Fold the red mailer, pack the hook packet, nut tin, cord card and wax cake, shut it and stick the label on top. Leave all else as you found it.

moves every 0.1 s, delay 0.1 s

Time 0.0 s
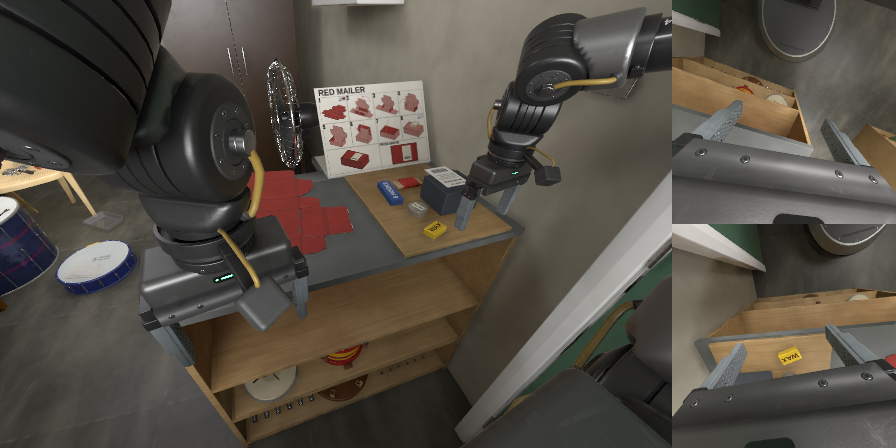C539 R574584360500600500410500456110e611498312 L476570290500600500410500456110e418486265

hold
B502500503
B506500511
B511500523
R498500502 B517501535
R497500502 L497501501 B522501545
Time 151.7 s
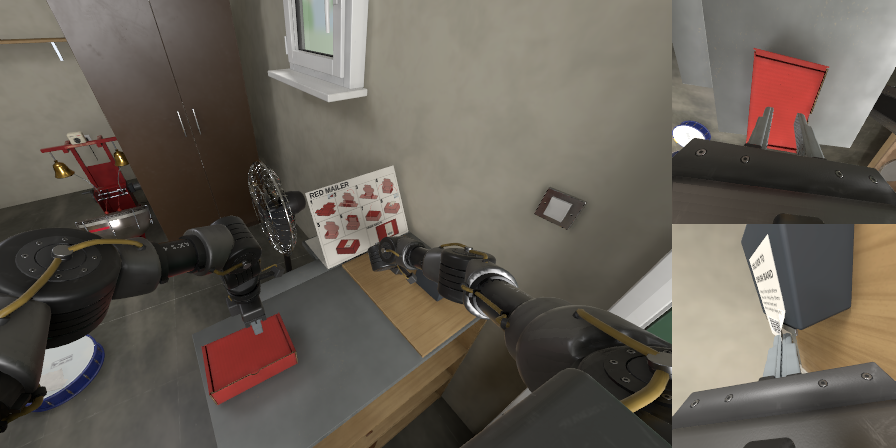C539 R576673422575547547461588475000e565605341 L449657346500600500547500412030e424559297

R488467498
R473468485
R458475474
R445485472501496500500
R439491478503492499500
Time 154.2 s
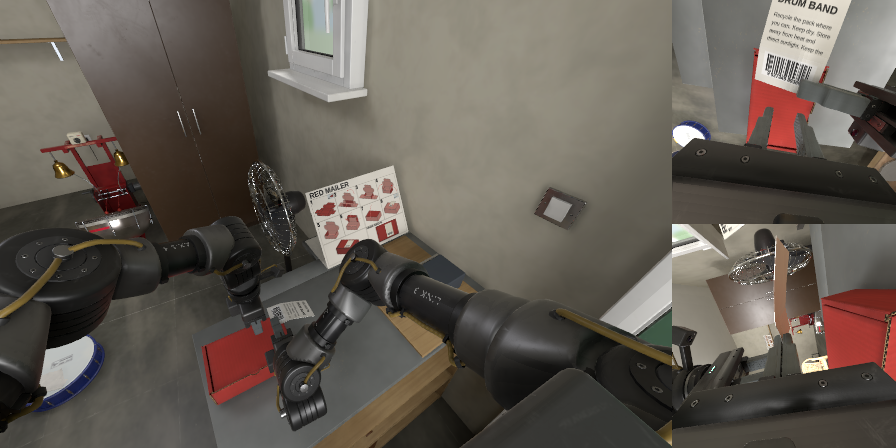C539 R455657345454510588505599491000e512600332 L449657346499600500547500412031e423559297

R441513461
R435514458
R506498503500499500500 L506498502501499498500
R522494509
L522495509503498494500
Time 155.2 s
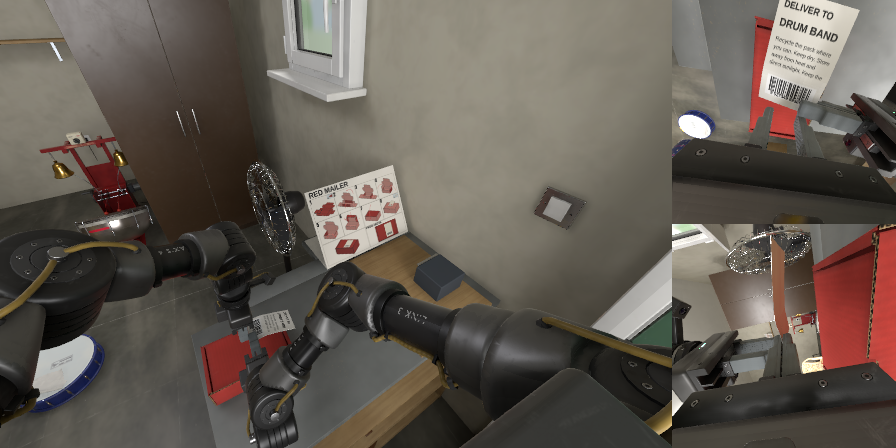C539 R447659341457508590505600493000e507603327 L441657342496600498547500412030e415556296

R483503488499498500500 L507477501
R478505484499497500500 L513486505
R477505485499497500500 L515495507
R476506484498497499500 L515505507
R477505485498497499500 L514512508
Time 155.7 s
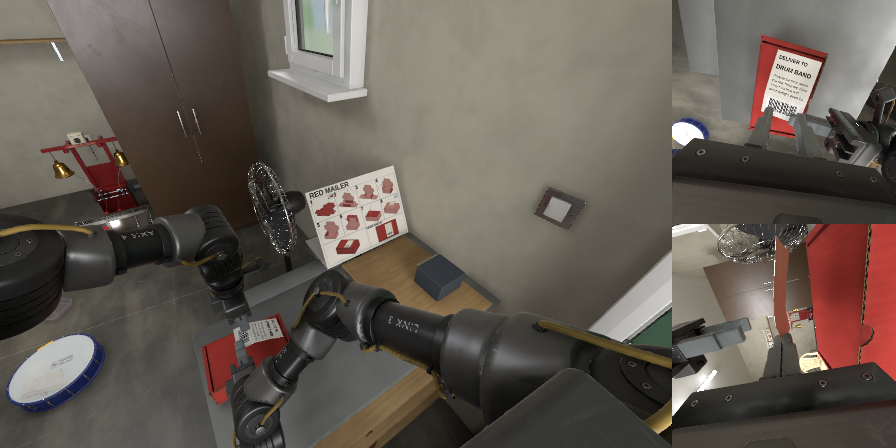C539 R438661335454509588505600492000e498603320 L445649344502600501549500413030e416553296

R485503489 L512517506
R494501495 L510518505
L505512503
hold
hold
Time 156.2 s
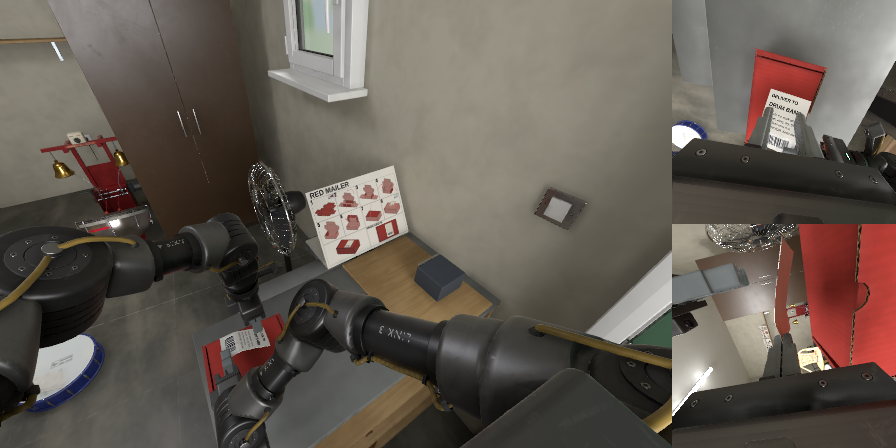C539 R433662331452511587506599491000e495602317 L449656346502600500549499413030e422558297

hold
hold
R500500500
R501501500
hold
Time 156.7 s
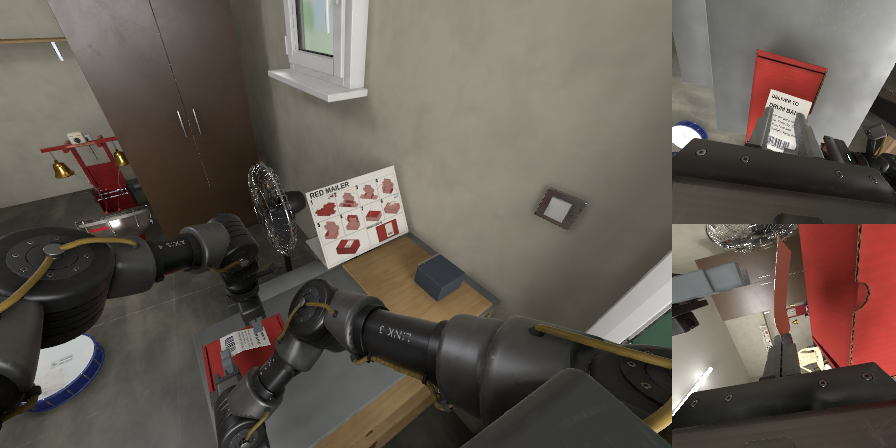C539 R433663331452511587506599491000e495603317 L450656346502600501549500413030e422558297

R501501499
hold
hold
hold
hold
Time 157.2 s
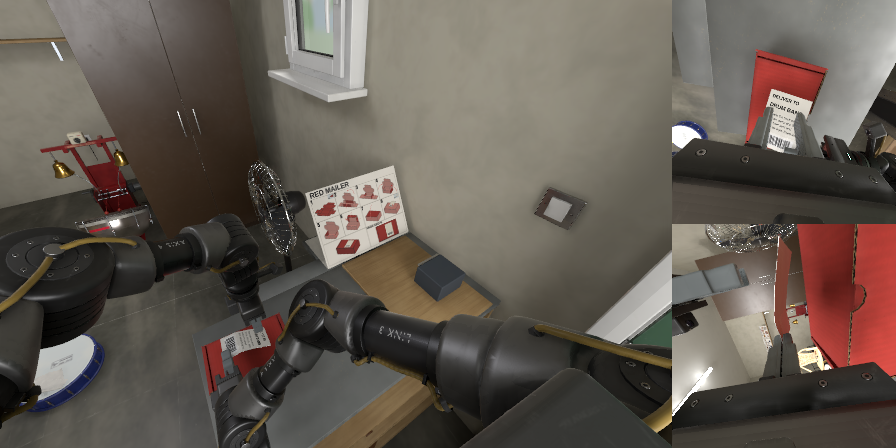C539 R433663331452511587506599491000e495603317 L450656346502600501549500413030e422558297

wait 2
R498510502501502502500e495502493 L500514499500501501500
R496520504502504503500 L500529498499502501500
R496524503503503503500 L501536498499502501500
R498521501503501502500 L500532500e510530498
R500514500502500501500 L500527500
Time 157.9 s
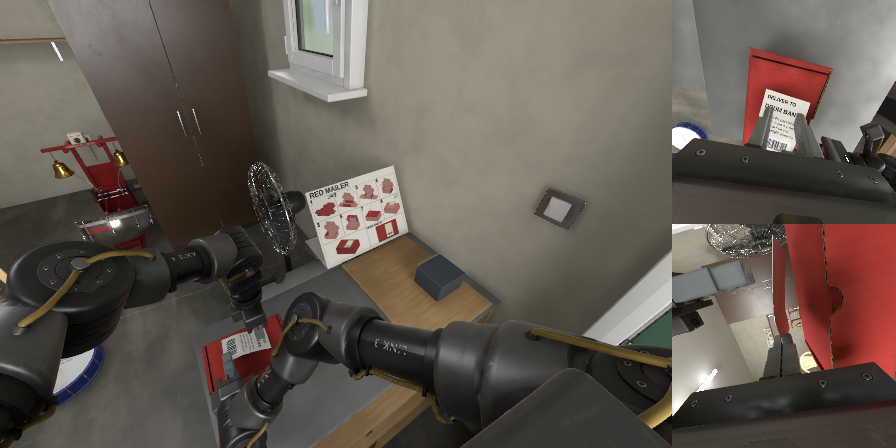C539 R432669332455507589503600493000e493605311 L450665346501600499547499412030e426565297

R500507499 L500524499
R500502499 L500520500
L500517500
L500514500e506516497
L500511500e505514497
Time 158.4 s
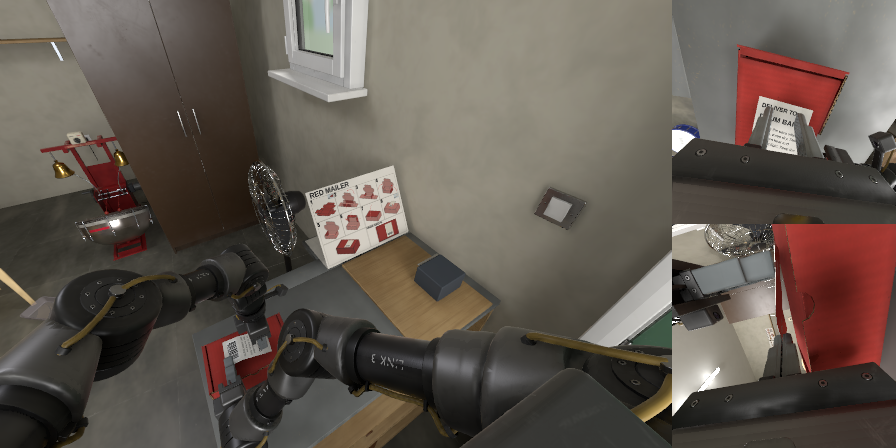C539 R432673332455505589502600495000e492608307 L450677346500600500547499412030e430576296

L500507499
R500500500500500500512
L501504500
hold
R500500500
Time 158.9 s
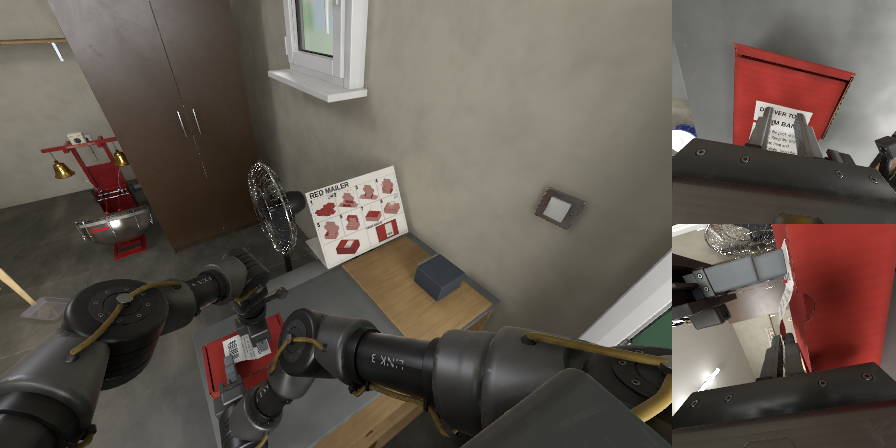C538 R432673333455505589502600495012e492608308 L449678346500600500547500412030e431578296

R501500499
R506499489
R512499477 L500503499
R517496467 L497496498
R518492467 L494489496
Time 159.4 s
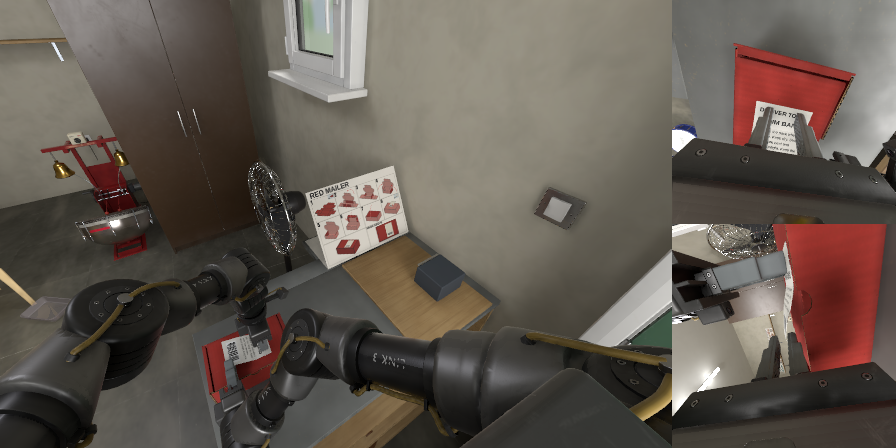C539 R435672326455506589502600495012e494610308 L449678346500600500547500412031e430578296

R512486477 L491488495
R505481490 L489493494
R500478498 L490499493
R499477501e501487515 L490500494
R499477501501500501500e493476515 L490500495
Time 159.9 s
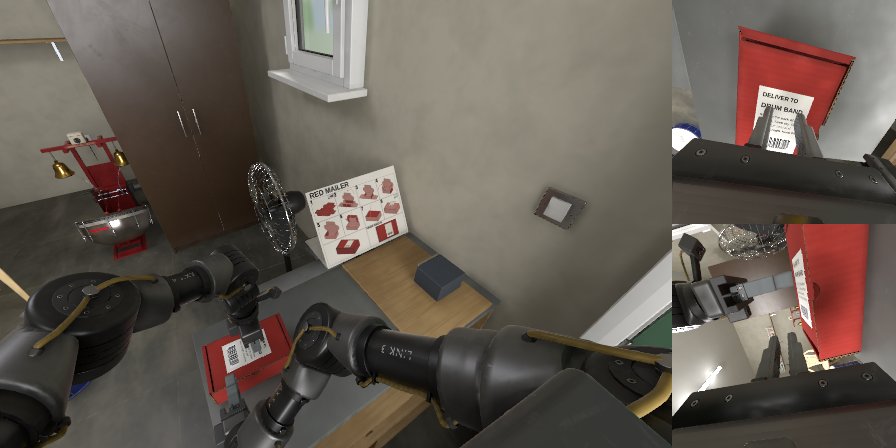C539 R439665318455506589502600495012e498611312 L445675343500600500547500412030e423574296

R501481501e487471513 L490502496
R501489500e490480506 L493507496
R500496500500500499500 L495511496
L498510498
L500508500
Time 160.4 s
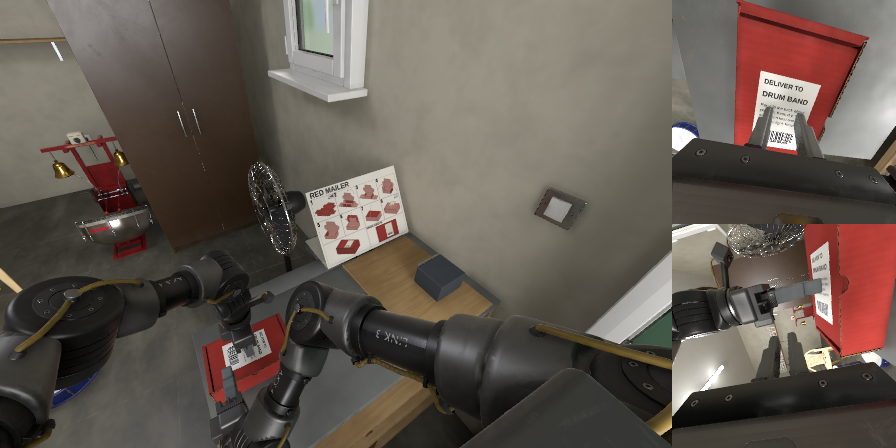C539 R439658319455505589502600495012e494602317 L441678341500600500547500412030e419576294

hold
L500501499
R500501501 L497494498
L490488495
L481489490
